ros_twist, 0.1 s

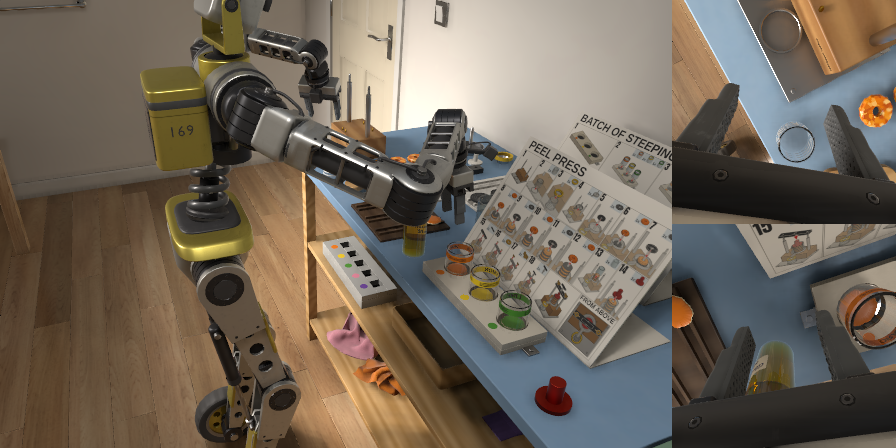R 477 -214 115, 14 -2 -99, -8 -100 1, 52. L 383 367 170, 26 32 -91, 78 -62 0, 72. Base. Camera -163 -1164 716, 31 81 -49, 93 -35 0

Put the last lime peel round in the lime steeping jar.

right_twist: {linear: {x: 0.047, y: 0.235, z: -0.012}, angular: {x: 0.02, y: 0.20, z: 0.08}}
right_gripper: {position: 0.052}
left_twist: {linear: {x: 0.000, y: 0.000, z: 0.000}, angular: {x: 0.00, y: 0.00, z: 0.00}}
left_gripper: {position: 0.072}
cmd_vel: {linear: {x: 0.000, y: 0.000}, angular: {z: 0.00}}
